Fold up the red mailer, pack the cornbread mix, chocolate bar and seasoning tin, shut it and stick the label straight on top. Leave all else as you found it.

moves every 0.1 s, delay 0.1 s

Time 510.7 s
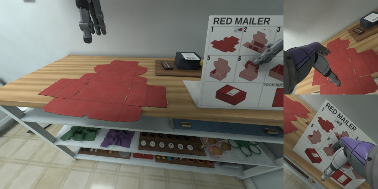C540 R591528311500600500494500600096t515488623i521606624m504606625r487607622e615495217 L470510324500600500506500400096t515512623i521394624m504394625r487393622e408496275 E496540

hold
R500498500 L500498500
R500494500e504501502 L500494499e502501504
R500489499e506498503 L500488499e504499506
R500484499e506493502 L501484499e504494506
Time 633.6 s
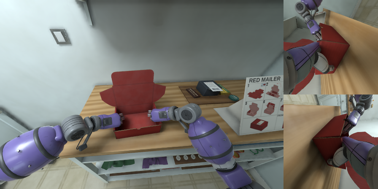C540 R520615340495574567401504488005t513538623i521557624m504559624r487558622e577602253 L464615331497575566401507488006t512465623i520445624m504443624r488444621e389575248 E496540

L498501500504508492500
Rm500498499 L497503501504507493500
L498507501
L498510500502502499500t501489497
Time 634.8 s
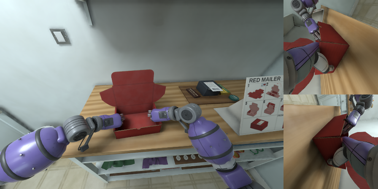C540 R519615340495574567401504488005t513538623i521558624m504559624r487558622e577602253 L464616331493575566401504486006t512465624i521445624m504443624r488443621e390577248 E496540

hold
Le508513492
Le514523486
Le519529484
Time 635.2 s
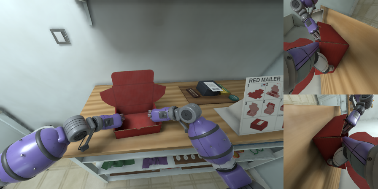C540 R519616340495574567401504488005t513538623i521558624m504559624r487558622e577602253 L464616331493575566401504486006t512465624i521445624m504443624r488443621e391579247 E496540

Le522531483
Rt502515494r500499500 Le525531483
Le529531483
Le530529483
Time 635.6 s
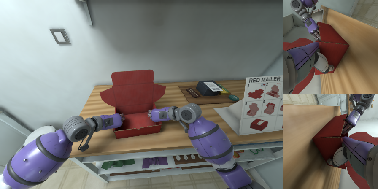C540 R519616340495574567401504488005t513538623i521558624m504559624r487558622e577602253 L464616331493575566401504486006t512465624i521445624m504443624r488443621e398589242 E496540

hold
hold
R500501501499498502500 L500508501501501500500
R500500501499496504500t501511496i500495498m500499499 L500506500502502499500t503493498i500502499
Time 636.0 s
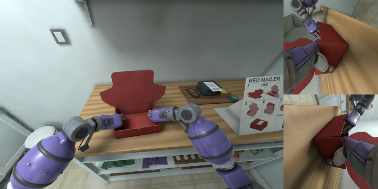C540 R519616340494574567401504487005t513538623i521557624m504559624r487558622e577602253 L464616331493575566401504486006t512465624i521445624m504443624r488443621e405596239 E496540

R500499501499495505500t500504499i500498500m500499500r500499500 L499504501502502498500t501498500i500501500
R500498501499495505500t500499500i500501500m500501500r500501500 L499503500502502498500t500501500i500499500m500499500r500499500
R501498502499495505500i500502500m500502500r500502500 L499501500502503497500i500498500m500498500r500498500
R501498501500495505500t500502499i500500499m500501500r500501500 L499500501502504497500t500499500i500499500m500499500r500499500
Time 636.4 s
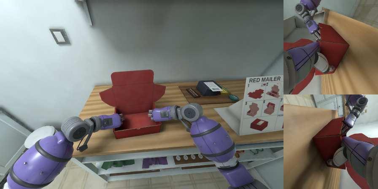C540 R519615340485574565402497481008t514536624i521558624m504559624r487558622e578601253 L464615331497575566401507488009t512467624i521444624m504442624r488443621e404595238 E496540

R501498501500495505500t500501499i500501500m500501500r500501500 L498498501502504497500t500499499m500499500r500499500e497498497
R501498500499495505500t499498499i500502500m500503500r500503500 L498497500502503497500t499501499i500498500m500498500r500497500
R501496500499495505500t500492500i500508501m500507501r500509500 L499496499501503497500t500506500i500492501m500492501r500490500
R501493499498496504500t500493501i500505501m500503501r500506500 L499492498499503497500t501503500i500495501m500496501r500494500
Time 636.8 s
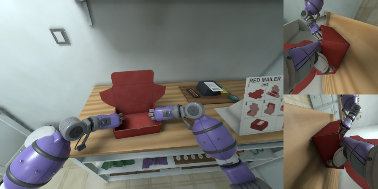C540 R519614340476574563404490475011t513534623i521560624m504561624r487561622e579600254 L464614331503574568401511493012t512468624i521443624m504440624r488441621e403594237 E496540

R501481496494498502500t501491501i500508501m500506501r500508500 L500480495495502497500t502507501i500491501m500492501r500491500
R503470493490500499500t501496501i500503501m500503501r500503500 L500469491491500498500t502502500i500496500m500498500r500497500
R507466491488500499500t501494500i500506500m500507500r500506500 L498465488488500497500t502506500i500492500m500493500r500493500
R510469490487501500500t501498500i500501500m500502500r500501500 L495469486487499495500t501501500i500498500m500499500r500499500
